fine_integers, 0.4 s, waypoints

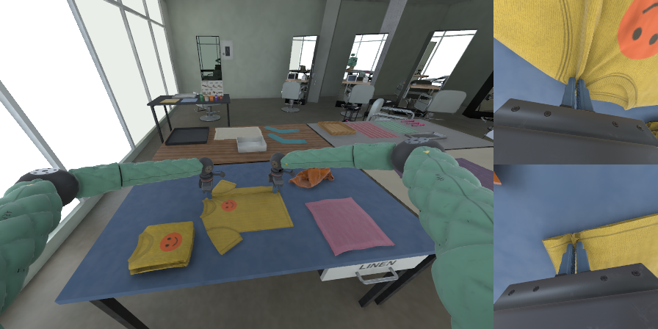R 853 -264 814, 0 0 -100, -100 0 0, 5. L 852 113 814, -1 0 -100, -100 0 1, 6. Base. Head -7 33. Camera 153 -12 1480, 83 -10 -55, -12 -99 0
85304,-26375,81447,-22202,22214,30,527,85210,11262,81419,22183,-22161,-35,553,0,0,0,-1215,5754

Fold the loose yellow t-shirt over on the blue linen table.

85260,-26476,81450,-22198,22221,24,656,85168,11273,81421,22174,-22170,-53,742,6,2,5,-1215,5754
